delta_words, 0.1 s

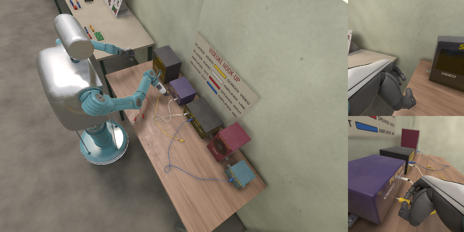R 93 1155 879, 49 84 25, 45 0 -89, 1, tips 17 34 106, 19 55 108, 7 45 62. L -203 1080 1157, 62 77 -15, -24 0 -97, 15, tips 17 -26 107, 17 -68 108, 6 -43 74. Base. Camera 1196, 11 86 50, 99 -13 0

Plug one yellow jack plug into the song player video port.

R right 7 up 1 away 4 tipnear 1 tipleft 1 close 1t501504498i501495497m500500500 L right 0t500500500i500500500m500500500 B500500500
